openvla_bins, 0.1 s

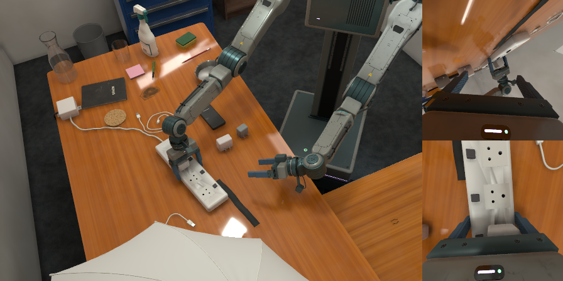R -85 115 1508, 23 79 57, -80 49 -36, 95. L 167 100 1410, -89 6 45, -42 31 -86, 110. Camera 1282, -9 -60 -79

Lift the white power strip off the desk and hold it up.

128 128 128 128 128 128 196 128 128 128 128 128 128 255
